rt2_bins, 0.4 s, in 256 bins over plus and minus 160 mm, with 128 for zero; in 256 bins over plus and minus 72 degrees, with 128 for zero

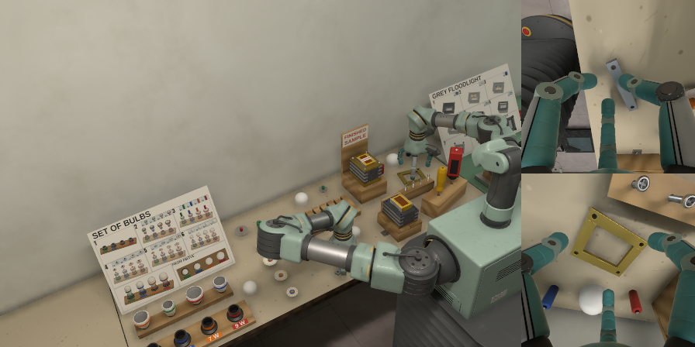R 637 -306 56, 0 0 -100, 24 97 0, 101, tips 0 -58 147, 50 29 147, -50 29 147. L 382 201 39, 0 -1 -100, 88 48 0, 30, tips 0 23 147, 20 -12 147, -20 -12 147. Base. Camera -520 794 1344, 72 -28 -63, -44 -89 -12

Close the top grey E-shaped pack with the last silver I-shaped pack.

0 128 128 128 128 128 128 74 128 128 128 128 128 128 128 128 128 128 127 128 128 128 128 200 128 128 128 128 128 128 128 128 128 128 128 128
